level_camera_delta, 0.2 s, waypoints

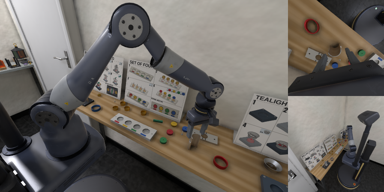R 235 438 424, -2 100 -1, -95 -2 -32, 61. Base. Camera 535, 1 51 86, 100 -1 0

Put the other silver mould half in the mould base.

R502514503500501500500
